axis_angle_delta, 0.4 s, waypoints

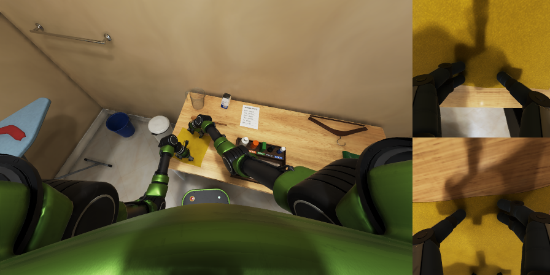R 574 51 17, 0 -3 -100, -39 -92 2, 48, tips 0 -33 145, 12 33 147, -12 32 147. L 392 131 18, 2 3 -100, -39 -92 -4, 49, tips 0 33 145, 12 -33 147, -12 -33 147. Base. Camera 93 -2 943, 44 -2 -90, -4 -100 0

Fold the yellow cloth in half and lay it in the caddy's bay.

right position: -0.1 -0.1 -0.5; rotation: 1.00 0.05 -0.03 1.0; gripper: 2.4; thumb: 0.0 1.5 -0.3; index: 0.0 -1.2 -0.2; middle: 0.0 -1.2 -0.2
left position: 0.0 0.0 -0.4; rotation: -0.77 0.64 0.01 1.1; gripper: 2.5; thumb: 0.0 -0.9 -0.1; index: 0.0 0.8 -0.1; middle: 0.0 0.8 -0.1
base: 0.0 0.0 0.0
